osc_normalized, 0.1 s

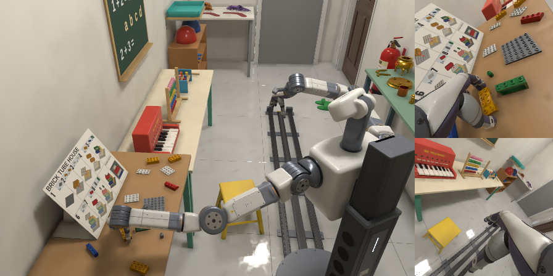R 564 -26 234, 0 0 -100, 100 0 0, 96, tips 15 -12 123, 21 106 124, 4 106 125, -13 107 122, -28 104 102. L 292 849 22, 0 0 -100, -100 -10 0, 74, tips 15 -3 124, 24 -91 126, 6 -91 125, -10 -40 66, -21 -39 60. Base. Camera -669 869 1076, 77 -31 -56, -39 -92 -2

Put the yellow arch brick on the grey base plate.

[0.000, 0.000, 0.000, 0.000, 0.000, 0.000, -1.00, 0.000, 0.000, 0.000, 0.000, 0.000, 0.000, 0.000, 0.000, 0.000, 0.000, 0.000, 0.000, 0.000, 0.000, 0.000, 0.000, 0.000, 0.000, 0.000, 0.000, 0.000, -0.38, 0.000, -0.042, -0.001, 0.001, 0.022, 0.000, 0.000, 0.032, 0.000, 0.000, 0.000, 0.000, 0.000, 0.000, 0.000, 0.000, 0.000, 0.000]
